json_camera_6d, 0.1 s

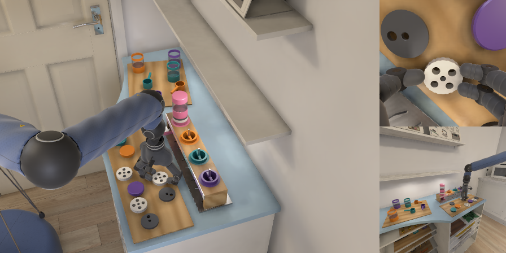R -105 185 1508, 3 70 72, -93 -24 27, 47, tips 0 -37 162, 15 32 160, -15 33 160. Camera 1152, -1 -75 -66
{"arm": {"position": [-0.105, 0.185, 1.508], "rotation": [-0.360, 0.676, -0.643, -0.933, -0.237, 0.273], "gripper": 0.047, "thumb": [0.000, -0.037, 0.162], "index": [0.015, 0.032, 0.160], "middle": [-0.015, 0.033, 0.160]}}

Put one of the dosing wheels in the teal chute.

{"arm": {"position": [-0.105, 0.186, 1.509], "rotation": [-0.360, 0.675, -0.644, -0.933, -0.245, 0.265], "gripper": 0.032, "thumb": [0.000, -0.031, 0.160], "index": [0.015, 0.027, 0.158], "middle": [-0.015, 0.027, 0.159]}}
